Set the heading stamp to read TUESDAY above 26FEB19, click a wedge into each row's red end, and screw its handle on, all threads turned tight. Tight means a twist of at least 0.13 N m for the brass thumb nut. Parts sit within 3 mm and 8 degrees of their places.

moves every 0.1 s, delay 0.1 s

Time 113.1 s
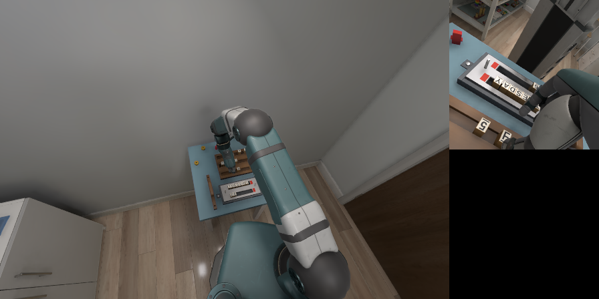C556 R509707357513599509519507402022t515521625i515573625m506543574e517590322 E514556

R499514501499497502500
R500509500
hold
R500501499
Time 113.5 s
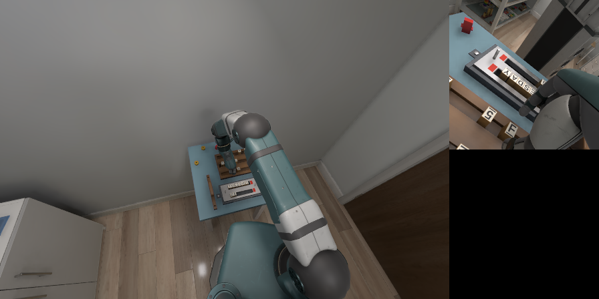C556 R509712357509599508524505403022t515521625i515573625m506543574e517595323 E514556

hold
hold
hold
R500503500t500506500i500495500
R500507500
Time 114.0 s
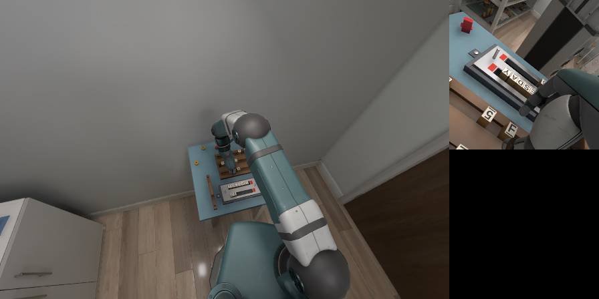C556 R509712357509599508523506403022t515521625i515573625m506543574e517595323 E514556

R500511500t500506500i500495500
R500511500t500505500i500495500
R500508500t500505500i500495500
R500504500t500505500i500495500
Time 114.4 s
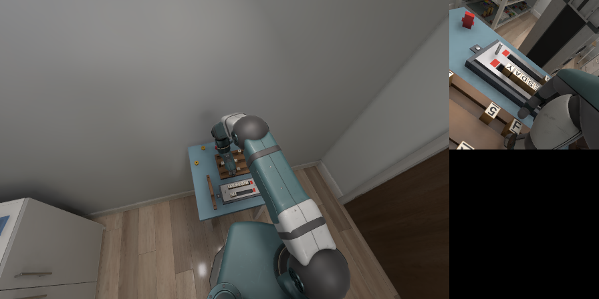C556 R509716357509599508523505403013t515527625i516568626m506543574e517598324 E514556

Rt500505500i500495500
Rt500505500i500495500
R500498500t500505500i500494500
R500495500t500504498i500495498
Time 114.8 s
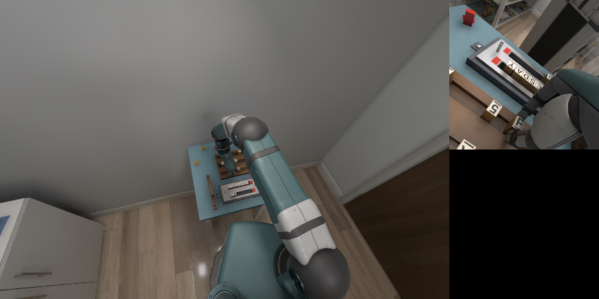C556 R509717357509599508523505403006t515532625i516563626m507543574e516599324 E514556

R501487500t501510496i502489496m500500498
R501479499t502517494i503484494m500500497
R500474498502502499500t502518494i503484494
R500474496504506497500m500500497
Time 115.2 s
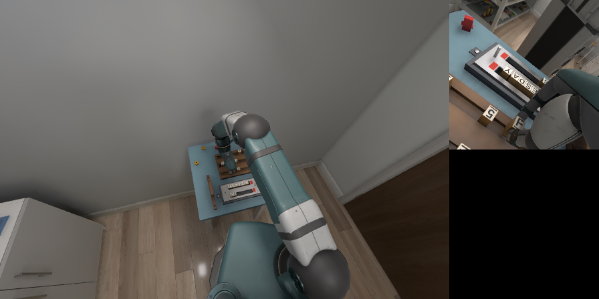C556 R509712357509599508523506403004t515533624i516561625m507543572e517595323 E514556

R500481493509513494500m500500497
R501490489514520492500m500500497
R501497486519528490500m500500497
R501500483521535490500
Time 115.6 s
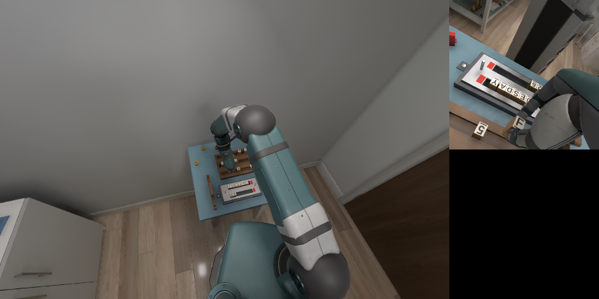C556 R509704354519596519507518402004t515533624i516560625m507544569e517583319 E514556

R502501483522540492500m500500497
R503501484522542495500
R504500485521544498500m500500497
R504500485520545501500
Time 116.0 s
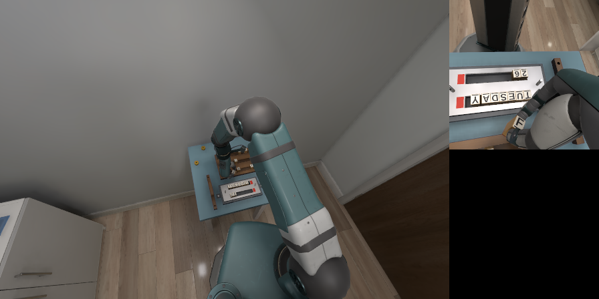C556 R510704348545584530459549423004t515533624i516561625m507544566e517573313 E514556

R504500486518546503500
R505500487517547506500m500501499
R505500487516548509500
R506499487515549512500
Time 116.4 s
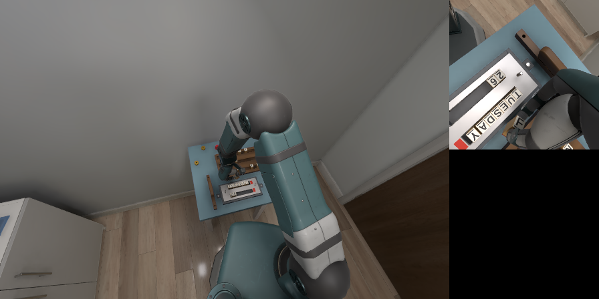C556 R512704341558580516422560480004t515533624i516561625m507544564e520565308 E514556

R506498486513549514500
R507498486512549517500
R507498485512548520500
R508499485511547522500
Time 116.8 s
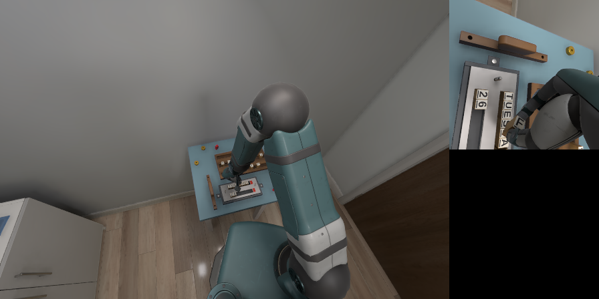C556 R515704334544590495423541550004t515533624i516561625m507545563e524559305 E514556

R509499486509543522500
R509501487508537521500
R507506490506527517500
R504511493504518512500
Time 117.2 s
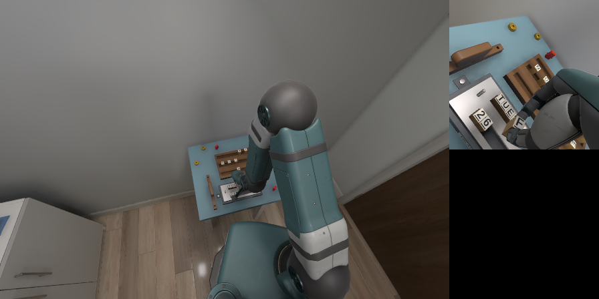C556 R517704328508599491462512592004t515533624i516561625m507545563e527560307 E514556

R502515497502510507500
R501517499
R501514500
R501509500
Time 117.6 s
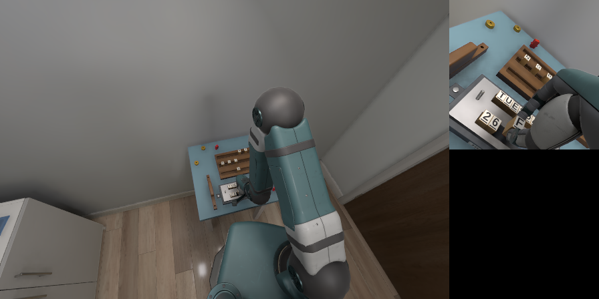C556 R517710326495600494477504597004t515533624i516561625m507545563e526569314 E514556

hold
hold
hold
R500501500501501501500t502516495i502485495
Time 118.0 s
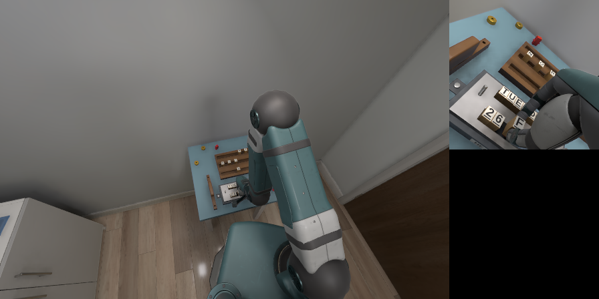C556 R517712326495600494477505597004t515533624i516561625m507545563e526571316 E514556

R500502499503502502500t502515495i502486495
R500502499504502503500t502514495
R501503499504502503500t502514496i502487496
R501507499
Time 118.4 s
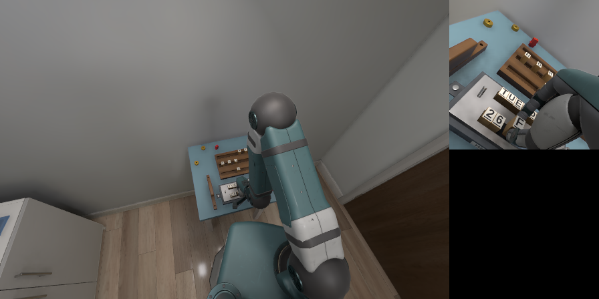C556 R517713326492600499480500598004t516533624i516561625m507545563e525574317 E514556

R500510499
R499510500t501513496
R498509499
R497505499500499500500
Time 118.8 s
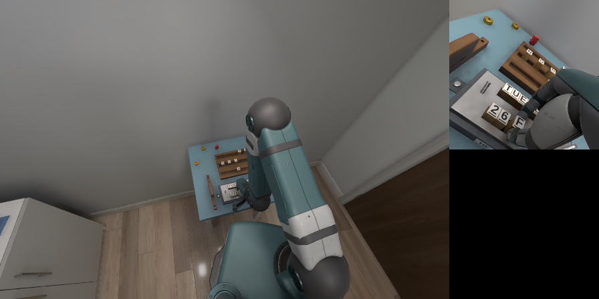C556 R517717326491600500480498598004t516534624i516561626m507545563e524579320 E514556

R497501499
hold
hold
hold
Rt501506498i501493498
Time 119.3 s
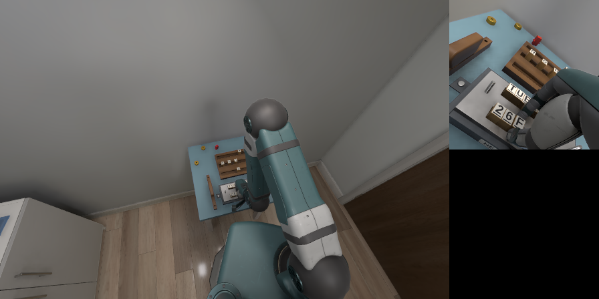C556 R516717326490600500479498598004t516534624i516561626m507545563e523580320 E514556

Rt499500500i500499500
Rt500498500i500502500
Rt500496500i500504500
Rt501490500i500510500m500500502
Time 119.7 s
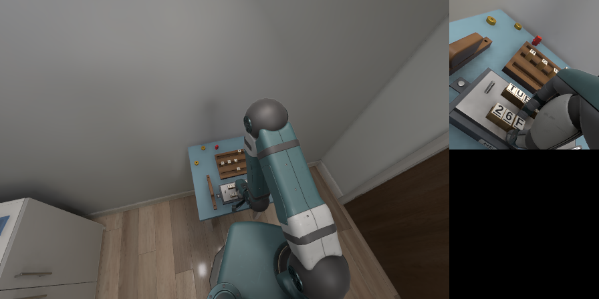C556 R516717326490600500479498598007t515532625i516563626m507545563e523580320 E514556

Rt500490500i499509500m500500506
Rt500493500i499506500m500498507
Rm500499507
Ri500499500m499500505
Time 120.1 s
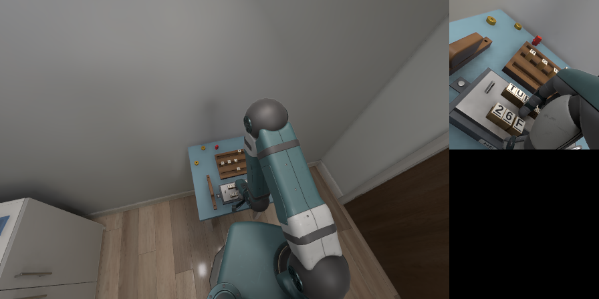C556 R516717326490600500479498598020t515522624i515572626m507543569e523580320 E514556

Rm499500504
hold
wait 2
R500498500
R500494500
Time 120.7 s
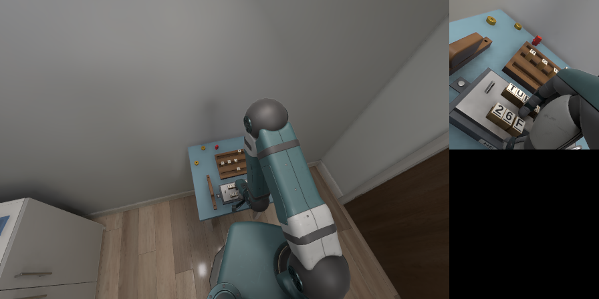C556 R516717326490600500479498598020t515522624i516571626m506543574e523580320 E514556

R500489500
R501483501499502501500
R502476503497506502500
R506475508492514505500t500501500
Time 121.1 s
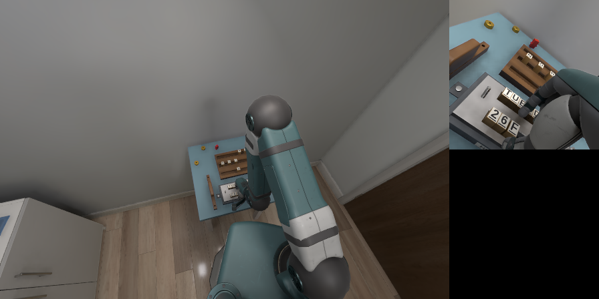C556 R516713326490599499480499598020t515522624i516571626m506543574e524575317 E514556

R511479513487524509500
R516487519482534512500
R520495523479543514500
R522500525477549514500
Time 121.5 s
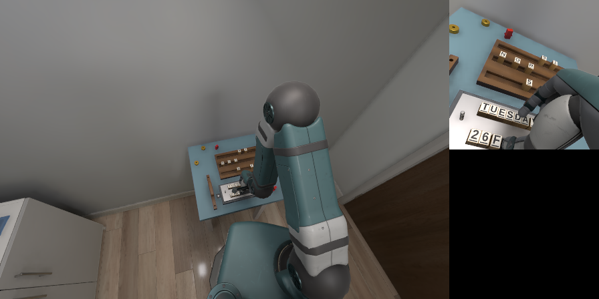C556 R519704331475596487512516598019t515523624i516571626m506543574e532562310 E514556

R523501525477551513500
R523501523478551510500
R523501522479550507500
R522501522480550504500
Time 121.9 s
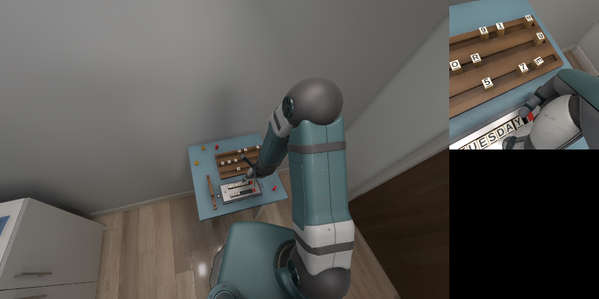C556 R527704341447584487566551556019t515523624i516571626m506543574e540560310 E514556

R520501522480550502500
R518500522480549499500
R516499522480548495500
R514499522480547492500
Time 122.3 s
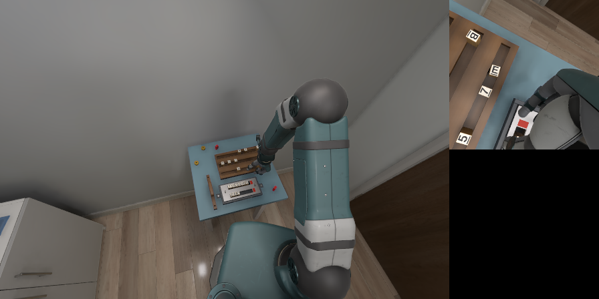C556 R535704351441581506579559483019t515523624i516571626m506543574e545564314 E514556

R513499522480546489500
R512500522481542487500
R510503520484536486500
R507508516487528487500
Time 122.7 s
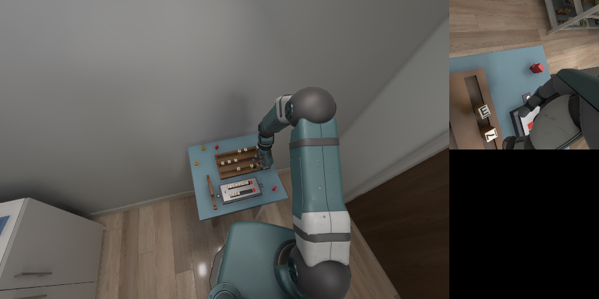C556 R542704361462591515553535422019t515523624i516571626m506543574e546574321 E514556

R505513511491519490500
R503516506495510494500
R501515502499504498500
R500510500
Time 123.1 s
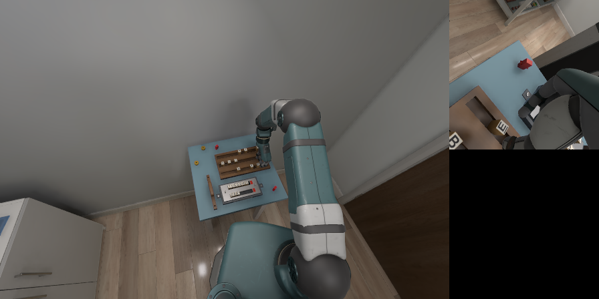C556 R545709366479597510530516406019t515523624i516571626m506543574e546587327 E514556

hold
R500501500
hold
hold
R500503500t500505500i500493500
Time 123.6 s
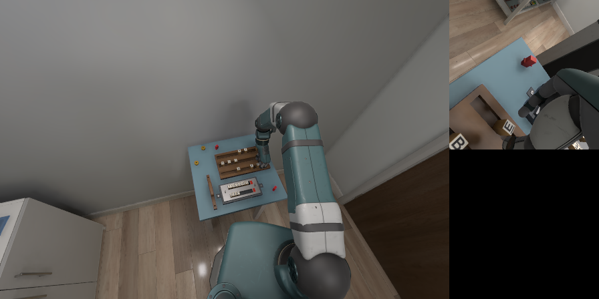C556 R545712366480597510529516406019t515523624i516571626m506543574e546589328 E514556

R500508500
R500512500t500505500i500493499
R500514500t500504500i500493499
R500510500500500500500t499504500i500494500
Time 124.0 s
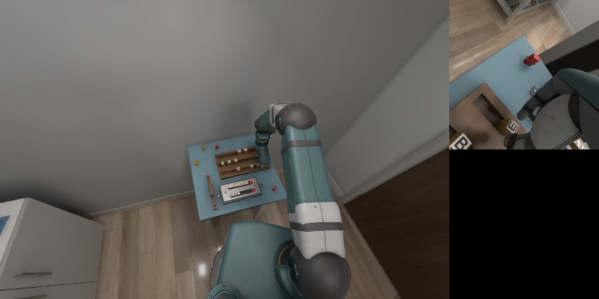C556 R545715366480597510529516406012t516527624i516565626m506543574e546592328 E514556

R500505500t500504500
Rt499504500i500495500
Rt500505500i501494500
R500497500t500503499i501495498
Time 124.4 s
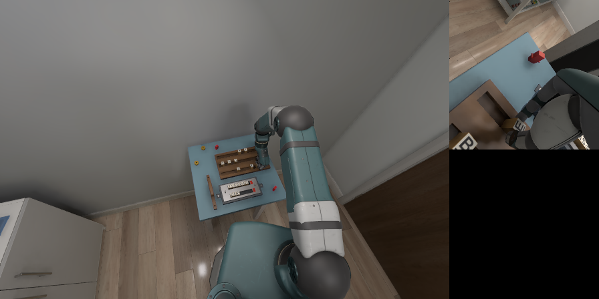C556 R545718366480597510529516406005t515531625i516559626m506543574e546594329 E514556

R500494500t501510497i502489496m500501498
R500485500t502516494i503484493m501500497
R500477499500499500500t502517494i503484493
R498473495501496502500t502517494i503483493m500500497
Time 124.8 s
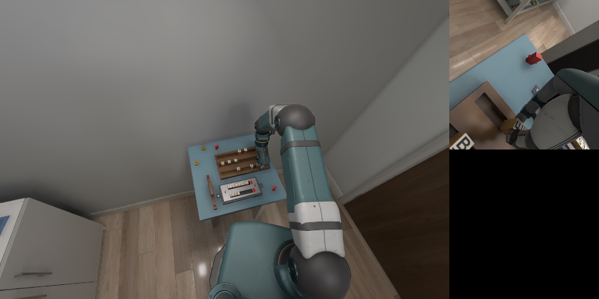C556 R545715366480597510529516406003t515532624i516557625m506544572e546591328 E514556

R496475489502490505500m500500497
R491483479505480510500m500500497
R486491469507470514500t502516495m500500497
R481497461509461517500
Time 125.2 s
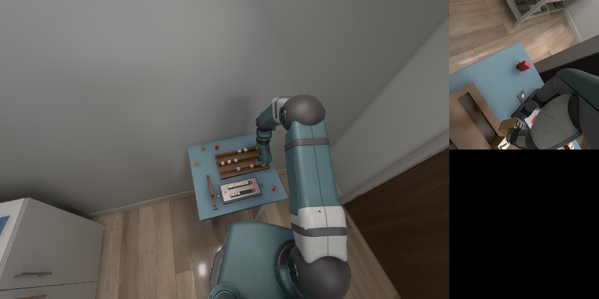C556 R543705361470595510542523412002t515533624i518557625m506543569e545579323 E514556

R478500456510454518500m500500497
R477501455510450517500
R477501457510449515500t503516495m500500497
R479503462509454512500
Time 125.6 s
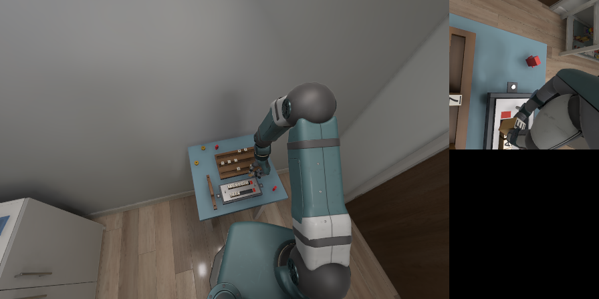C556 R533704343446584495577548458002t515533624i518557625m506543566e542566315 E514556

R483506469507462508500
R490511481504475505500m500501499
R495515490502486503500
R499517496501493501500
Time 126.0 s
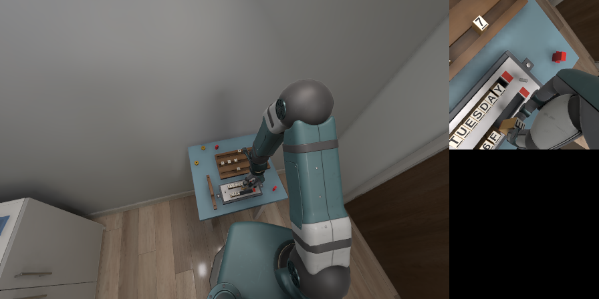C556 R525706329444578472579560508002t515533624i518557625m506544564e537563312 E514556

R500515498
R500510500
Rt504516495m500501499
R500501500
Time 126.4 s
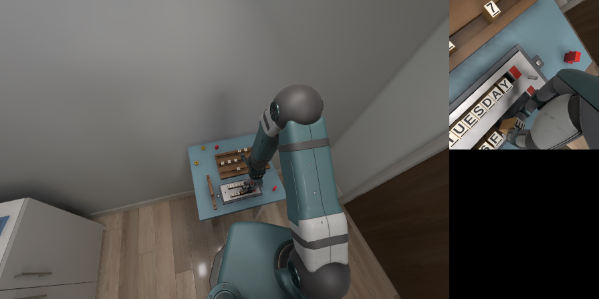C556 R525712328445578469578561514003t515533624i518557625m506544563e536568316 E514556

hold
hold
hold
R500500500499501500500t503514496i500486495
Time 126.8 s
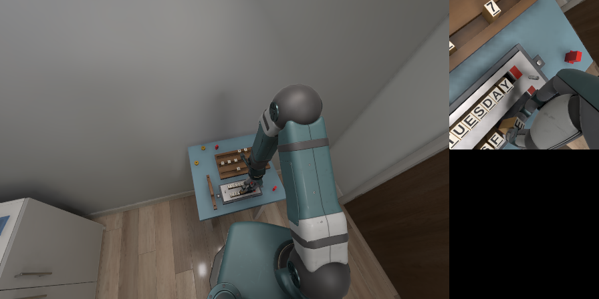C556 R525713328445578470578561514003t517533624i518557625m506545562e536568316 E514556

R500501500498502499500t503512497i500488496
R500502500497503499500t503510497i500489496
R500503499497503499500t501508498i500490497
R500505499i500491497
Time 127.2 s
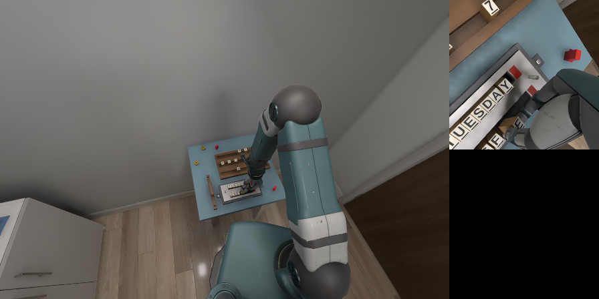C556 R525713328445577469579560510004t518533624i516558626m506545562e536569316 E514556

R499508499499500500500t500507498
R498508500t499507498i501492497
R496506499500499500500m500500501
R495503498500498500500t499507498
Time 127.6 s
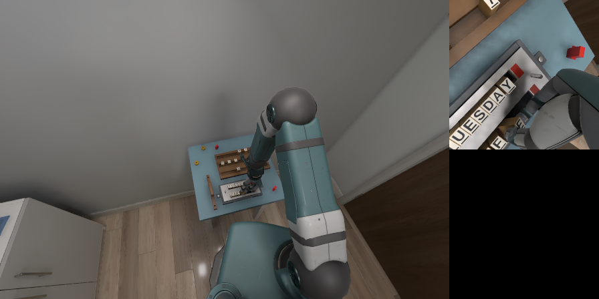C556 R524716328445577468580560508004t518533624i516558626m506545562e535572318 E514556

R495501498500498500500i501493498
R497500499t500507498
hold
Rm500499501
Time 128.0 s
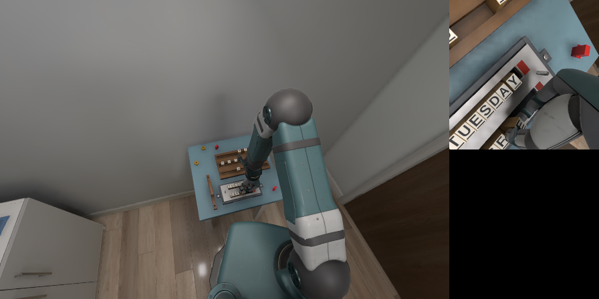C556 R522717327446577467579560510004t517533624i516559626m506545563e533572318 E514556

Rt500506499
hold
R500500500t500505499i501493498
R498499500t500502499i500497499
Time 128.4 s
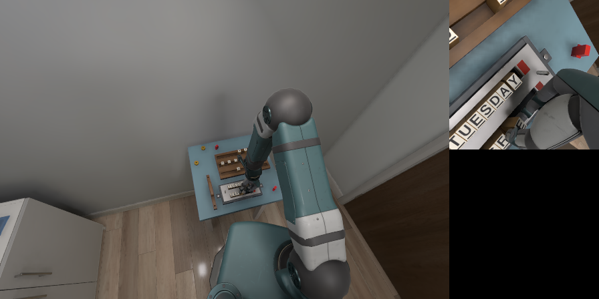C556 R522717327446577467579560510004t517533624i516559626m506544564e533572318 E514556

R497499499500499500500t500500499i500501500
R496499499500498500500t500498500i500503500
R496498499t500496500i499504500
R497497500500499500500t500487500i500513499m500500502
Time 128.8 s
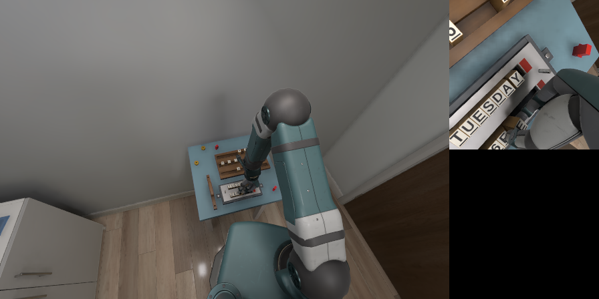C556 R521716327446577466579560511007t516531624i515561626m506544564e532572318 E514556

R498496500500499500500t499488500i500513499
R499491500t499492500m500499507
R500483500t499499500i500503500m500500506
R504477506499506499500i500498500m500500506
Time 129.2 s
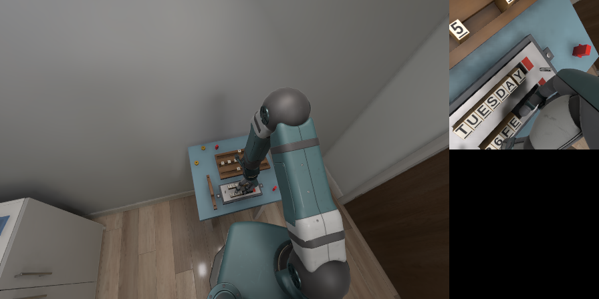C556 R520714327447577465579560512024t516520624i515574625m506544567e531570316 E514556

R510476514497515497500m500500504
R518481527495526494500
R524489540493537491500m500500502
R529495550491545487500
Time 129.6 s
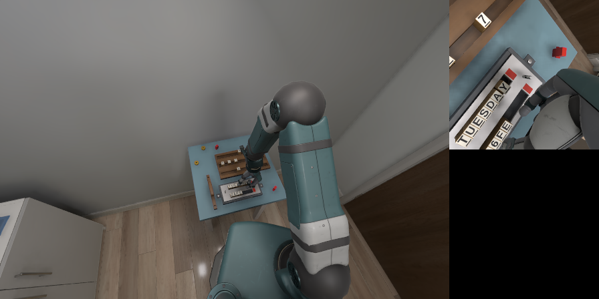C556 R524705333444579474582556493022t515521624i515573625m507544573e536564313 E514556

R531498555490549484500
R531499558489549482500
R530499559489547480500
R528501556490543480500
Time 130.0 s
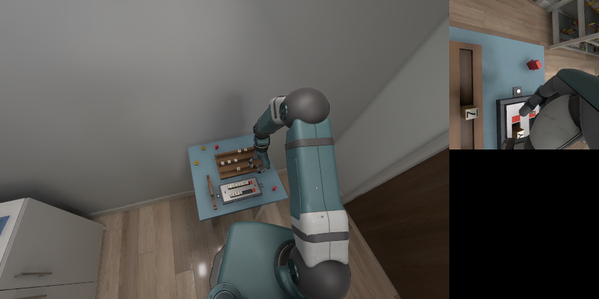C556 R537704357454589499566533432022t515521624i515573625m507544574e544575321 E514556

R524505551491537481500
R518511539493527485500
R512516526495518489500
R506517514498510494500
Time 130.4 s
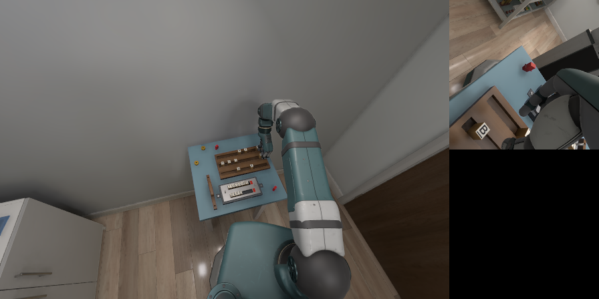C556 R549706378481598504526509404022t515521624i515573625m507544574e548599330 E514556

R502515506
R500509501
R499504500
R499501500500500500500
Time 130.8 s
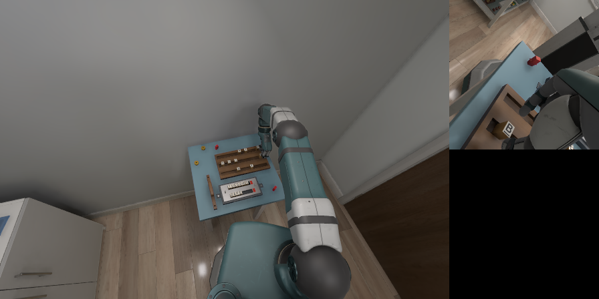C556 R551712382486599503517505402022t515521624i515573625m507544574e549611332 E514556

hold
R500500500
hold
Rt500502500i500499500
R500503500t500505500i500496500
R500506500
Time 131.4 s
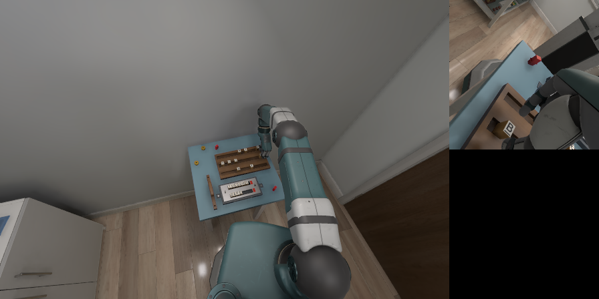C556 R551712382486599503517505402022t515521624i515573625m507544574e549611332 E514556

R500510500t500505500i500496500
R500512500t500504500i500496500
R500510500t500504500i500496500
Rt500504500i500496500
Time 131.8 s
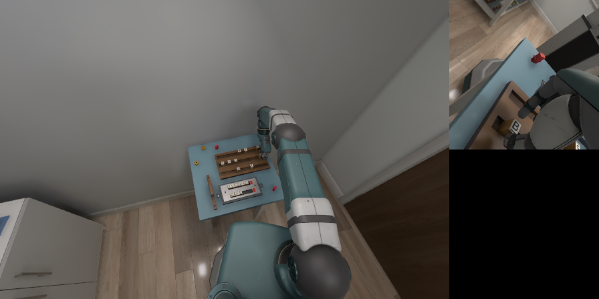C556 R551716382486599503517505402014t516527624i515568625m507544574e549615332 E514556

R500501500t500504500i500496500
Rt500504500i500496500
Rt499504500i500496500
Rt499505500i500496500
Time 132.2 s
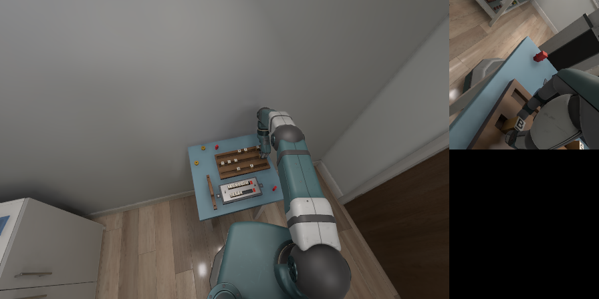C556 R551717382486599503517505402007t516531625i516563625m507544574e549616332 E514556

R500494499t500503499i500497499
R500486499t501510497i501491497m500500498
R500477499t502515494i503485494m500500497
R500473499501498501500t502516494i503484494
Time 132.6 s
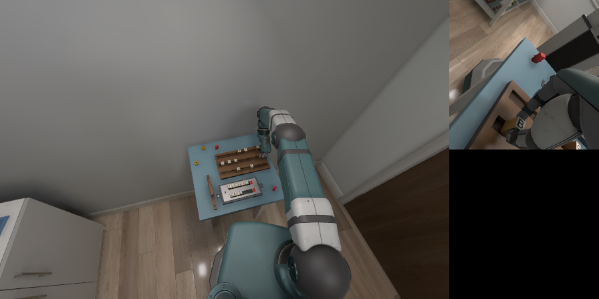C556 R551715382486599503517505402005t515533625i515562625m507544574e549613332 E514556

R498475495504493505500t502516494i503484494m500500497
R497482489507486509500i502484495m500500497
R494490481511477514500t502516495m500500497
R493496475514469517500m500500497
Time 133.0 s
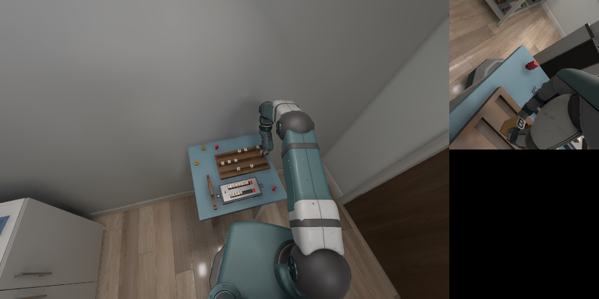C556 R550705379479598507527513405004t515534624i516561625m507544570e549597330 E514556

R491500472516462517500
R490501471518458516500m500500497
R489501471518456513500
R488501472518455510500
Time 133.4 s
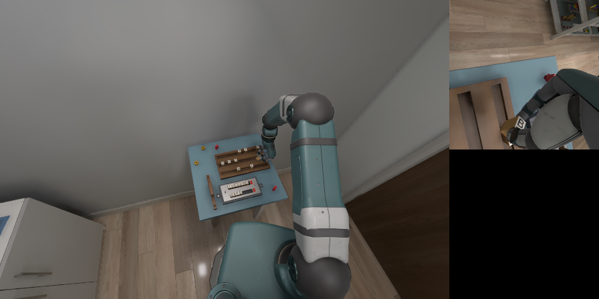C556 R545704369451587510564543437004t515534624i516561625m507544567e549577322 E514556

R487501472519453507500m500500497
R486500473519452504500
R486500473518452501500
R485500473518451498500
